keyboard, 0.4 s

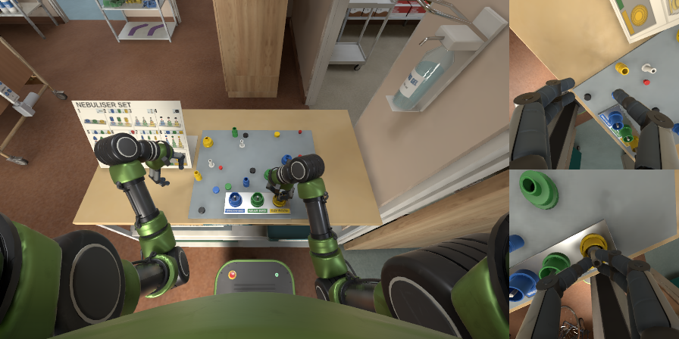R 97 717 302, 8 100 -3, 93 -8 -35, 4, tips 0 -11 145, 12 10 147, -12 11 146. L -293 634 346, 0 100 0, 64 0 77, 56, tips 0 37 145, 12 -36 147, -12 -36 147. Base. Head 0 60. Camera 1632, 0 87 50, 100 0 0

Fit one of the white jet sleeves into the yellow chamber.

R> d1 f9 s1 x4
